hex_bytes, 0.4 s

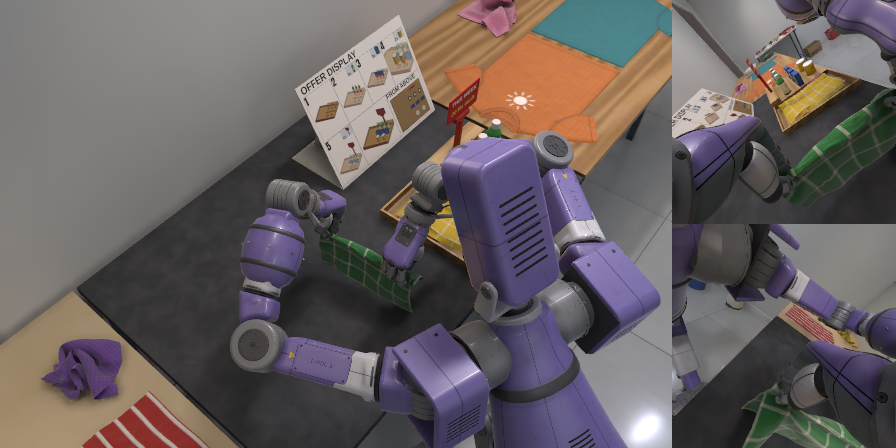R 110 1113 776, 0 100 0, -65 0 -76, 0, tips 15 44 125, 21 57 125, 2 51 127, -13 48 122. L -43 1113 906, 0 100 1, -65 1 -76, 0, tips 16 -30 123, 20 -44 123, 4 -42 123, -12 -47 121. Base. Camera 1256, -2 77 64, 100 3 0

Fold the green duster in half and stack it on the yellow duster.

800800800800800800FFF800800800800800800800800800800800800800800800800800800FFF800800800800800800800800800800800800817538809
